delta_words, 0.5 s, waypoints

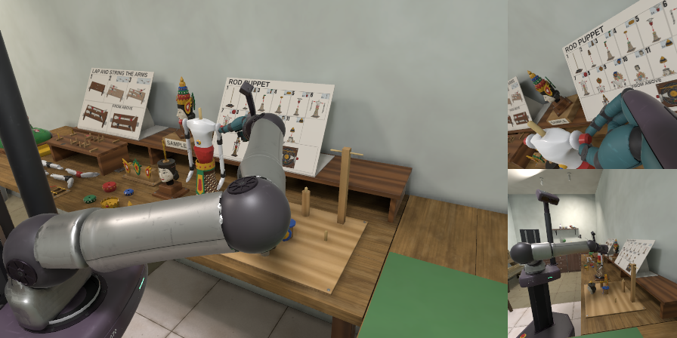R -91 306 945, -81 34 48, 51 0 86, 4, tips 16 34 124, 16 59 126, 7 45 63, -10 43 56, -22 42 51. Base. Camera 592, -2 42 91, 100 4 0

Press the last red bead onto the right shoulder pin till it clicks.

R left 3 away 2 close 4t501513496i503486495m500500499r500500500l500500500
